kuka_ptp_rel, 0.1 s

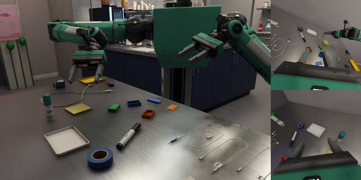R joints 33 92 -37 137 39 -59 -108, 524 -426 138, 79 -12 -60, -16 -99 -2, 83. L joints 47 23 -46 134 -131 67 36, 461 -65 193, 37 -84 -39, -82 -49 29, 48. Torso joints 622. Camera 1216 -230 318, -95 -3 -30, -2 100 -4

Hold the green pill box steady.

R: PTP_REL {A1 1.48, A2 -3.03, A3 0.75, A4 -1.39, A5 4.60, A6 -4.64, A7 -3.66}
R: GRIP(77.0)
L: PTP_REL {A1 0.99, A2 -2.81, A3 -2.19, A4 -0.88, A5 -3.41, A6 2.82, A7 2.06}
L: GRIP(36.7)
